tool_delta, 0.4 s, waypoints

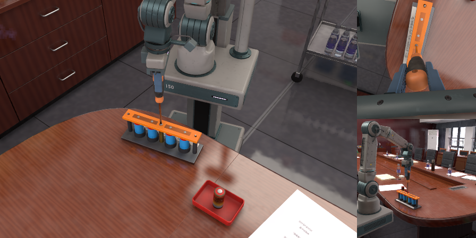R -53 656 799, -1 100 1, -12 1 -99, 32. Camera 1682, 0 71 71, 100 0 0

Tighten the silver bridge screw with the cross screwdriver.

R500500501499500519491
